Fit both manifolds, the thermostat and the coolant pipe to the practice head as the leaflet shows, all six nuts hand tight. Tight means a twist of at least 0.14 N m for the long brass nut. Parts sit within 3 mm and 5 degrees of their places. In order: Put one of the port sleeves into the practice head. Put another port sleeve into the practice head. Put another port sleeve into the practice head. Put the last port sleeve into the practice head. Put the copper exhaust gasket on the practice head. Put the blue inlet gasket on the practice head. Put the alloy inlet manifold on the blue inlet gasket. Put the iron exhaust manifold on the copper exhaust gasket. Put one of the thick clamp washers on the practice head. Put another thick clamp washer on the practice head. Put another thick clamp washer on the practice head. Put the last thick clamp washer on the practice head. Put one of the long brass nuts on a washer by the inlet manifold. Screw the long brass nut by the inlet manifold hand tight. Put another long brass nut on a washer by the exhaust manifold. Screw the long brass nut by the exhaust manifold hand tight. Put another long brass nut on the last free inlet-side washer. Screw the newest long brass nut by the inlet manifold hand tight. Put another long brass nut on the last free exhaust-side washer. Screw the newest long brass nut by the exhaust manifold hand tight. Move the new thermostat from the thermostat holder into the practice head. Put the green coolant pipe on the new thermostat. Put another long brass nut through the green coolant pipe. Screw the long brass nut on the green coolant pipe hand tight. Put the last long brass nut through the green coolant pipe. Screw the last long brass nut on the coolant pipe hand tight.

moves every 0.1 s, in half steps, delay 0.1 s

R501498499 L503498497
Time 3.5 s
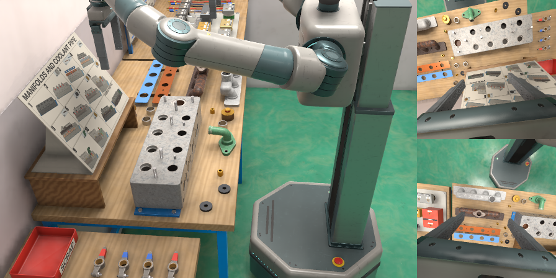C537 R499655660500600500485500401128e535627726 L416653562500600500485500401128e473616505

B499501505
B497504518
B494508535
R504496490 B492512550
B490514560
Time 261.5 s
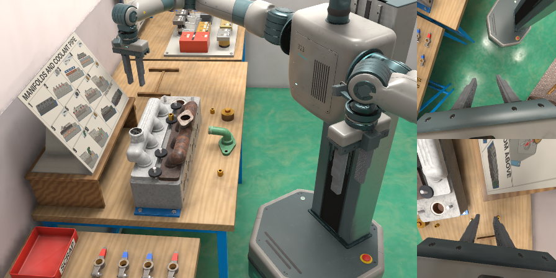C537 R421705612500600499407501536040e476644677 L569674430500600500589500546058e645631399

R451588577500420500500
R467614554499442501500
R484614529500464503500
R494596513
R500558503
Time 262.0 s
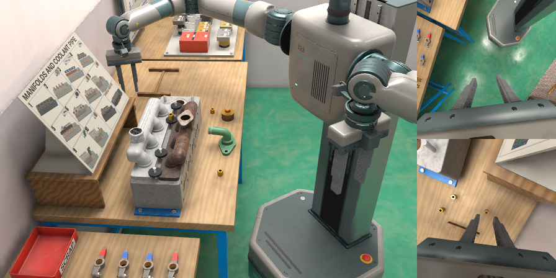C537 R411724627501600499401501485040e478649679 L569674430500600500589500546058e645631399

R501528501
R503508500500500500500
hold
hold
hold
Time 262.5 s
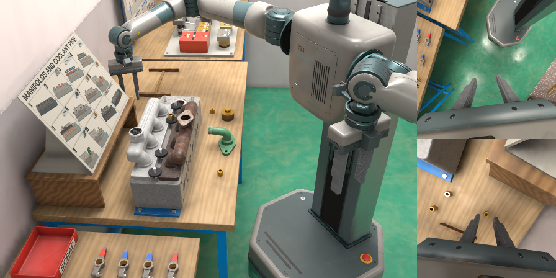C537 R411731627500600500402500482040e477651679 L569674430500600500589500546058e645631399

hold
hold
R503498497
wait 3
R503504500500478500500
R504510498500456500500
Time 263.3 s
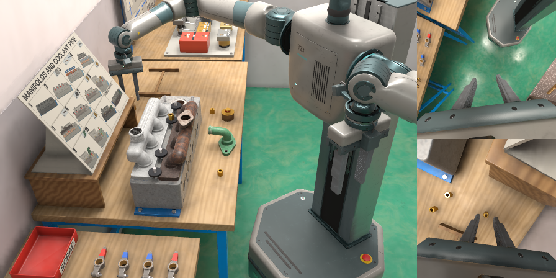C537 R411731627500600500402500482040e477651679 L569674430500600500589500546058e645631399

R503516497500436500500
R504522496500426500500
R504530496500430500500e494500495
R504536498500440500500
R503538500500462500500
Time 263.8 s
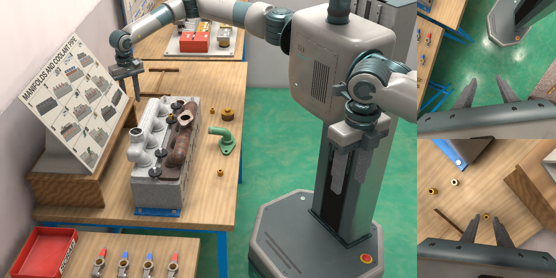C537 R411735626500600500417500444040e477652678 L569674430500600500589500546058e645631399

R503536500500480500500
R503524500
R503512500499498501460
hold
hold
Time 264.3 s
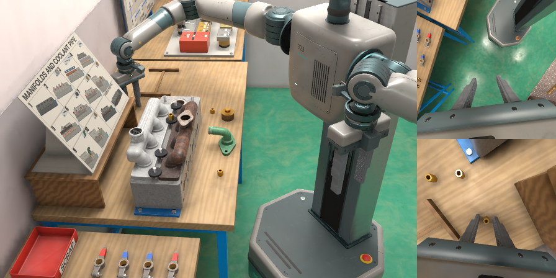C537 R411742626500600500428500431038e476653677 L569674430500600500589500546058e645631399

hold
hold
hold
R500462500
R501426499
R504380493
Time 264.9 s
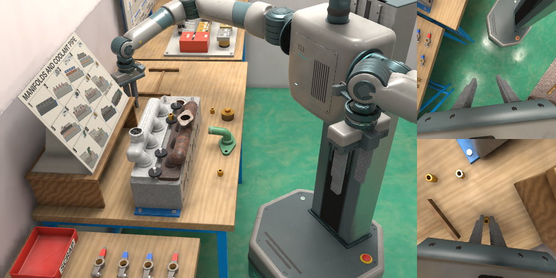C537 R411739626500600499428499431016e476653678 L569674430500600500589500546058e645631399

R509352487
R514338470501500499500
R521336454
R528346428501494499500e473452467
R535360408501484499500
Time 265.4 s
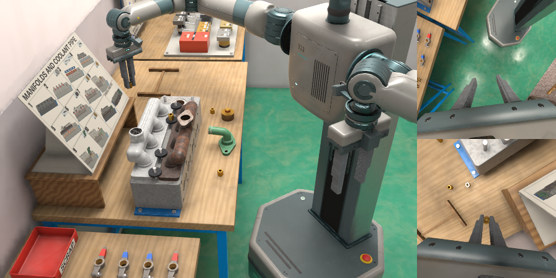C537 R413710621500600499428499431016e477647678 L569674430500600500589500546058e645631399

R543384388501462499500
R548408376501438499500
R551434370500418500500
R552454366500410500500
R553474365500406500500
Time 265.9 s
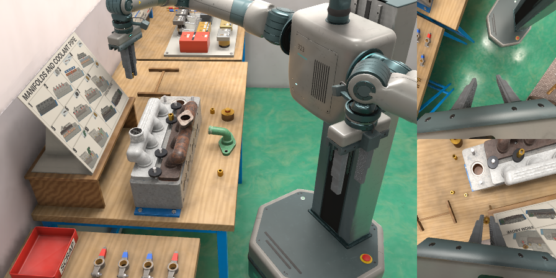C537 R422689597499600500457500410016e469638668 L569674430500600500589500546058e645631399

R552488363500406500500e451476412
R552496363499404499500
R553500362499404499500
R553502362499404499500
R553504362500406500500
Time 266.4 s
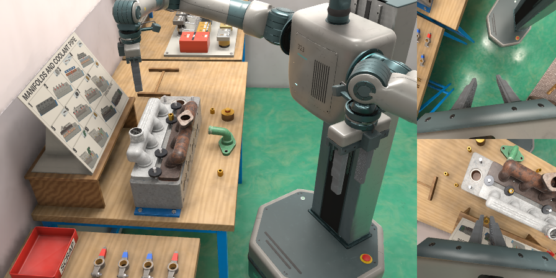C537 R432687568500600500524500403016e459634650 L569674430500600500589500546058e645631399

R553504362500406500500
R552504363500406500500e466494377
R552506360499404499500e471494371
R553504359499408499500e478492366
R556504353499424499500
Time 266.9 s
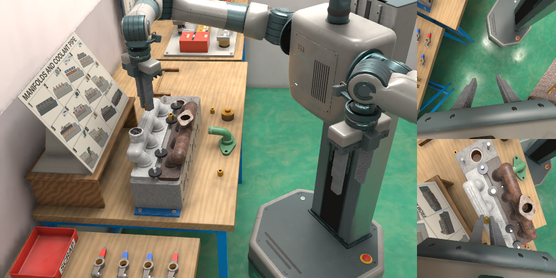C537 R443688540500600501580501440016e451633626 L569674430500600500589500546058e645631399

R557510352499444501500
R548538373499466501500
R537568406
R520580448
R509570478
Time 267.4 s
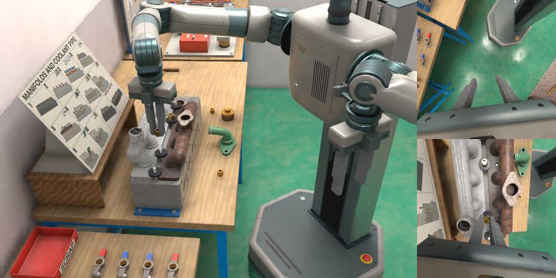C537 R452695513500600501595501468016e449635599 L570674429500600500589500546058e645631399

R503544497
hold
hold
hold
hold
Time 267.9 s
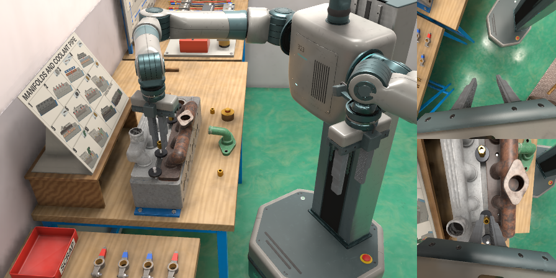C537 R453703512499600500595501468016e449640596 L570674430500600500589500546058e645631399

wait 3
R502498504
R500500506
hold
hold
R500498503
hold
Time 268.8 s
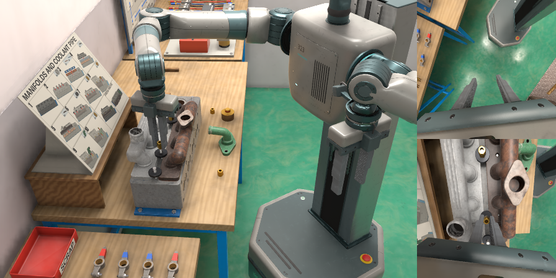C537 R453703512500600500595501468016e449640597 L570674430500600500589500546058e645631399

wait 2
R501500501
R501502501
R500506503
R500508503
R500510503
R500510503
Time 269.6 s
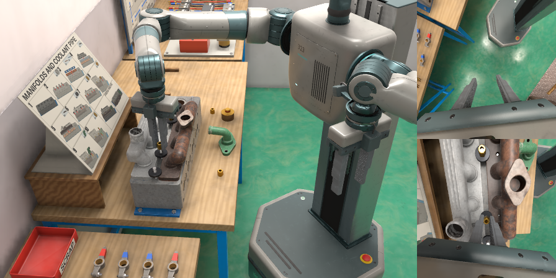C537 R453704512500600500595501468016e449641597 L570674430500600500589500546058e645631399

R500510503
R501508501
hold
hold
hold
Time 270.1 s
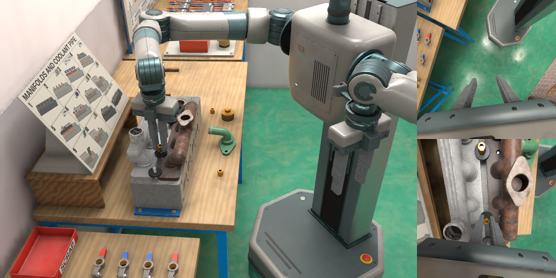C537 R453706512500600500595500468017e448642597 L570674430500600500589500546058e645631399

R500500503500546500500
R500500503500594500500e501492496
R500500503500630500500
R500500503499642501500
R500500503499646501500
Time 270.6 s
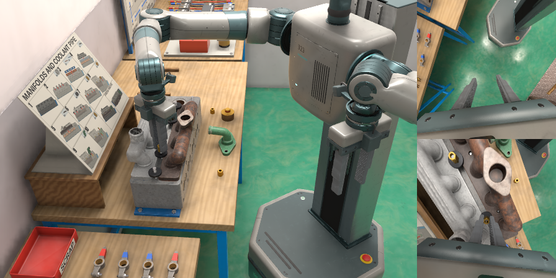C537 R453706512500600500568500426016e449641597 L570674430500600500589500546058e645632399

R500500503499646501500
R500500503499648501500e501488499
R499500504499648501500
R499500504499648501500
R499500504499648501500
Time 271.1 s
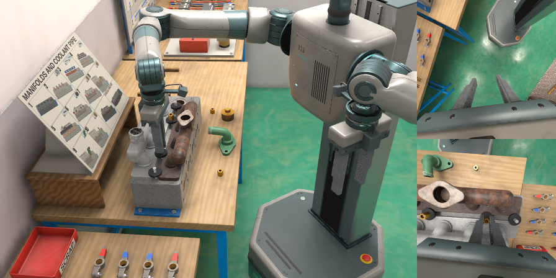C537 R453706511500600500470500405016e449639597 L570674430500600500589500546058e645631399

R499500504500648500500
R499500504501648501500e501488496
R500500506501646501500
R500500506500646503500
R500500506500648503500
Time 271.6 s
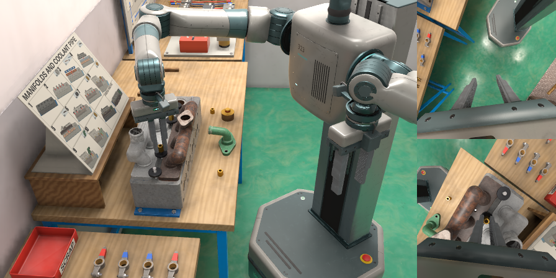C537 R453707511500600500402500478016e449637597 L570674430500600500589500546058e645631399

R500500506501648501500e503484497
R500500506500648500500
R502500504500648500500
R503500506500648500500
R503500506501646501500
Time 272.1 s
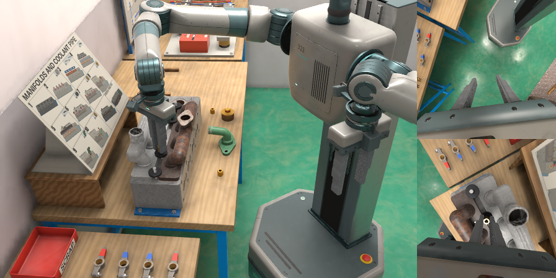C537 R452707511500600500433500574016e449634597 L570674430500600500589500546058e645631399

R503500506501646501500
R502500504500648500500e503486494
R503500503500648500500
R503500503500648500500
R503500503500648500500
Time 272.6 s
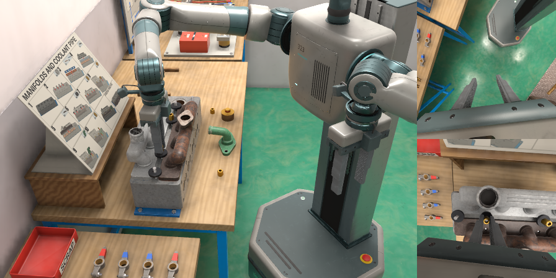C537 R452707512500600500531500595016e450631597 L570674430500600500589500546058e645631399

R503500503500640500500
R501500501500600500500e504484493
R501500501500556500500
hold
hold
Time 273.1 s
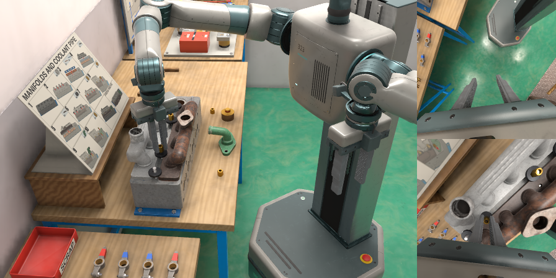C537 R452707512500600500587500549016e450628596 L570674430500600500589500546058e645631399

hold
hold
R500498503
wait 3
R501498501500500500514
R501498501500500500512
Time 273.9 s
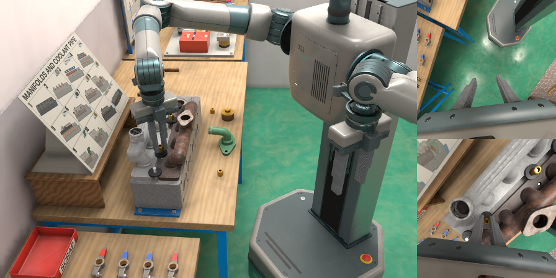C537 R452707512500600500588500548022e451628596 L570674430500600500589500546058e645631399

hold
hold
R500498503500482500500
R500500503500440500500
R501500501500398500500
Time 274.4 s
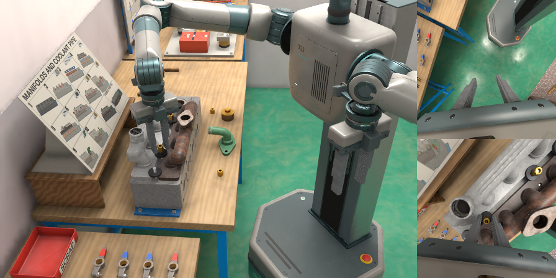C537 R453707512500600500585500552028e451628596 L570674430500600500589500546058e645631399

R501500501500370500500
R501498501500356500500
R501498501500352500500e497516500
R500498503500350500500
R500498503500348500500
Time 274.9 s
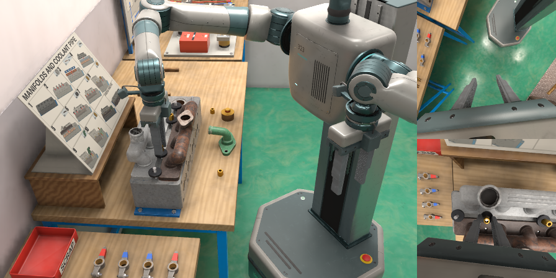C537 R453707511500600500509500600028e450632596 L570674430500600500589500546058e645631399

R502500504500348500500
R500500503499348499500
R500498503499350499500e499512499
R500498503500350500500
R501498501500350500500
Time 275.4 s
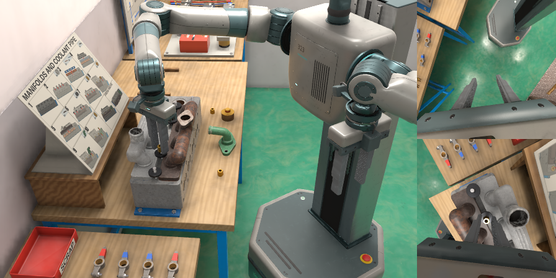C537 R452707512500600500417500555028e449635597 L570674430500600500589500546058e645631399

R501498501500348500500
R501500501500348500500
R502500504500350500500
R502498504500350500500e499510499
R500498503501350499500
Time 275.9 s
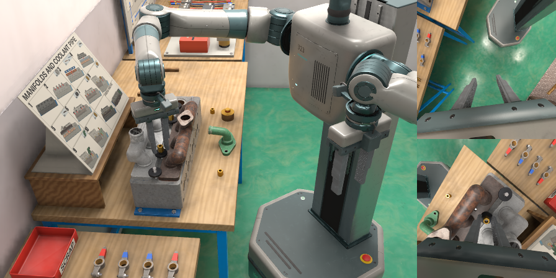C537 R453707512500600500412500453028e449638597 L570674430500600500589500546058e645631399

R501498501501348499500
R501500501501348499500
R501498501500348500500
R500498503500350500500e500508494
R502498504500350500500
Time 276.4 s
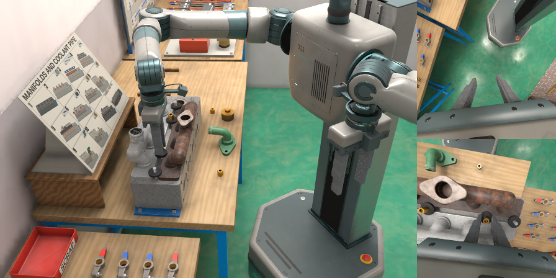C537 R453707511500600500500500400028e449640596 L570674430500600500589500546058e645631399

R500498503500350500500
R500498503500348500500
R500498503500348500500
R500500503500364500472e500504497
R501498501500406500500
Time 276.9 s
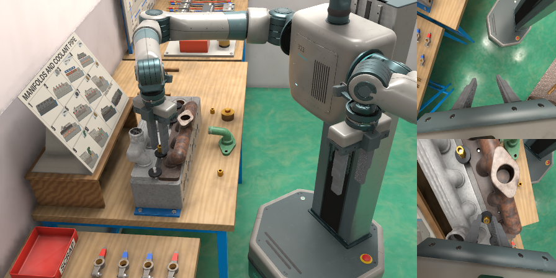C537 R452707512500600500588500452028e448642597 L570674430500600500589500546058e645631399

R501498501
hold
R500498503500510500500
R500498503500556500500
R500498503500602500500
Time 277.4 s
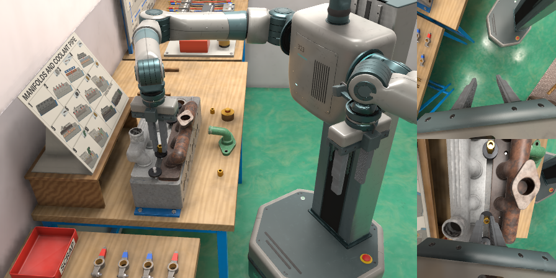C537 R453707512500600500597500477016e448642597 L570674430500600500589500546058e645631399

R500498503500632500500
R500498503500646500500
R500498503500650500500e501490496
R500498503501652501500
R501498501501652501500
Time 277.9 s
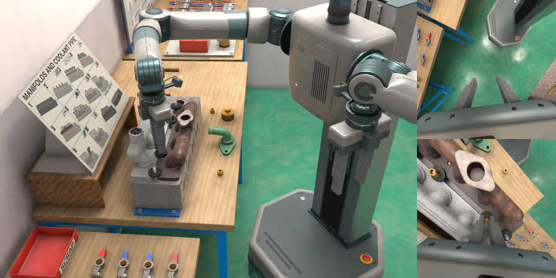C537 R453707512500600500538500408016e449641597 L570674430500600500589500546058e645631399

R501498501500652500500
R501498501499652501500
R501498501499652501500e501490496
R501498501499652501500
R501498501500652500500
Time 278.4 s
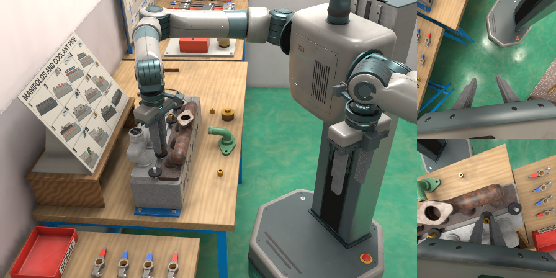C537 R453707512500600500436500423016e449639597 L569674430500600500589500546058e645631399

R501498501499652501500e501488499
R501498501499652501500
R501498501499652501500
R501498501500650500500e503484494
R500498503500650500500
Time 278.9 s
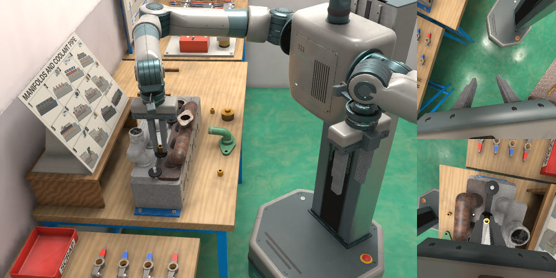C537 R453707512500600500402500520016e449637597 L570674430500600500589500546058e645631399

R500498503501652501500
R500498503501652501500
R500498503501652501500
R500498503500652503500
R500498503500652503500e504480493
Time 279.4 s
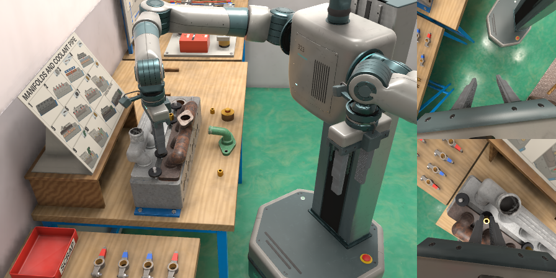C537 R453707512500600500471500596016e449634597 L570674430500600500589500546058e645631399

R500498503501652501500
R500498503500652500500
R500498503500652500500
R500498503500638500500
R500498503500594500500
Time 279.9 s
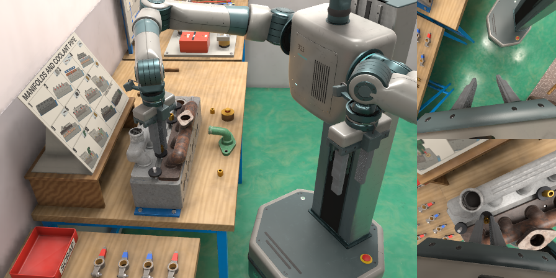C537 R453707512500600500571500571016e450630596 L570674430500600500589500546058e645631399

R500498503501550501500
hold
hold
hold
R500498503500500500515
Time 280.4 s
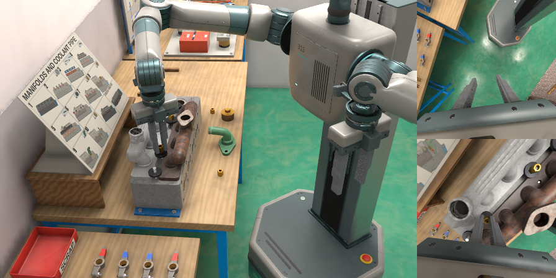C537 R453707511500600500589500545016e450629596 L570674430500600500589500546058e645631399

R500498503500500500512
R500498503500498500500
R501498501500466500500
R501498501500418500500e499508499
R503498503500378500500
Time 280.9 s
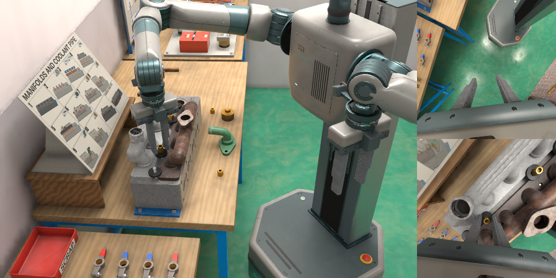C537 R452707511500600500584500554028e450629596 L570674430500600500589500546058e645631399

R502498504500358500500
R500500503500352500500
R500500503500350500500e497516500
R500498503500350500500
R500498503500348500500
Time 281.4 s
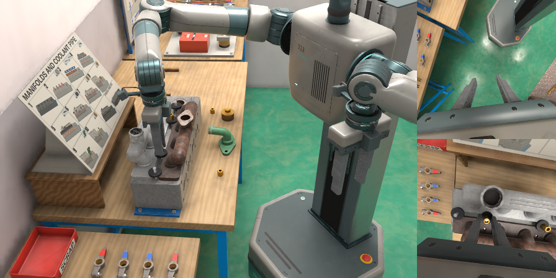C537 R453707511500600500500500600028e450632596 L569674430500600500589500546058e645631399

R501498501500348500500
R501498501500348500500
R500498503500348500500e499512499
R502498504501348499500
R500498503501348499500
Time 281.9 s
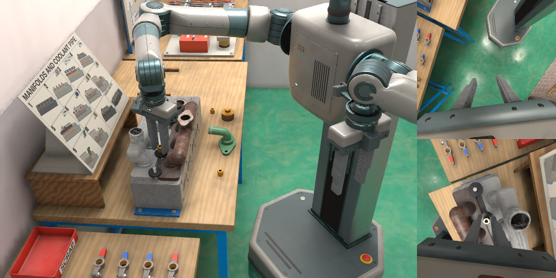C537 R452707512499600500412499547028e449635596 L570674430500600500589500546058e645631399

R501498501500348497500
R501500501499348499500
R500498503500348500500e499514499
R500498503500348500500
R500498503500348500500
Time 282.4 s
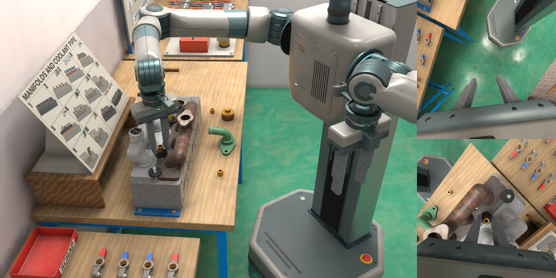C537 R452707512500600500417500444028e449638597 L570674430500600500589500546058e645631399

R501500501501350499500e500508494
R500498503500350500500
R502498504500348500500
R502498504500348500500
R503500503500348500500
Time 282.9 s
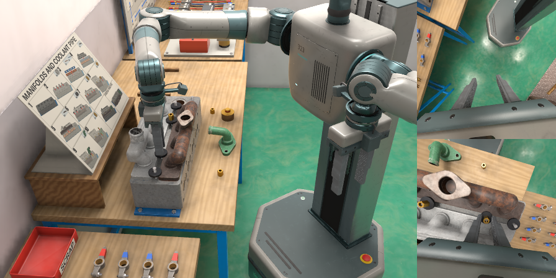C537 R452707512500600500510500400028e449640597 L570674430500600500589500546058e645631399

R501500501500348500500e500508494
R501498501500348500500
R500498503500350500472
R500498503500382500500
R500498503501430501500
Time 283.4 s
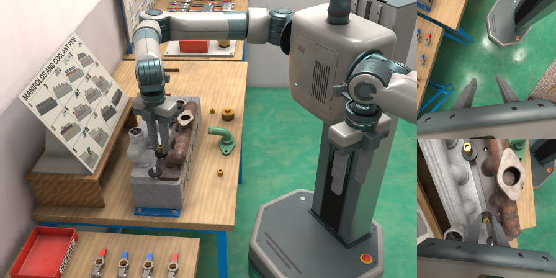C537 R453707512500600500592500461017e448642597 L570674430500600500589500546058e645631399

hold
hold
R500498503500532500500
R500498503500580500500
R500498503500622500500e501490496
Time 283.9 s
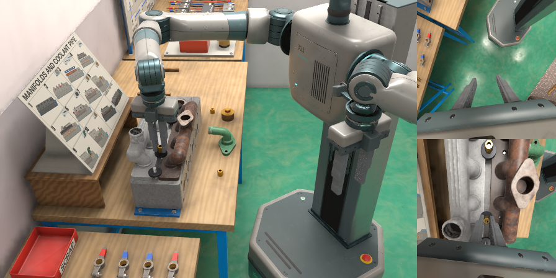C537 R453707512500600500596500472016e448642597 L570674430500600500589500546058e645631399

R500500503500642500500
R500500503500648500500
R500500503499650501500
R501500501499652501500
R501500501499652501500e501488496
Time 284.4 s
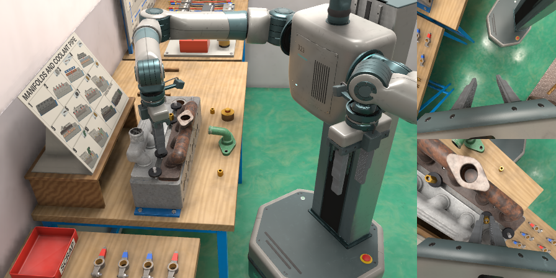C537 R453707512500600500528500404016e449641597 L570674430500600500589500546058e645631399

R501500501500652500500
R501500501500652500500
R501500501499652501500
R500500503499652501500
R500500503500652500500
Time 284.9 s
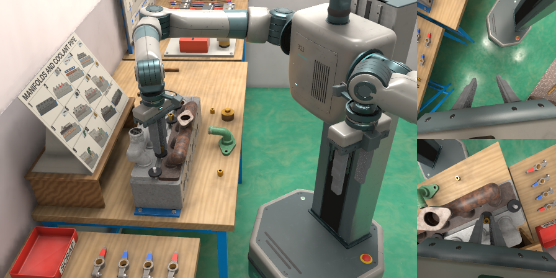C537 R453707512500600500428500430016e449639597 L570674430500600500589500546058e645631399

R500498503500652500500e503484494
R501498501499652501500
R501500501499652501500
R501500501499652501500
R501498501500652500500
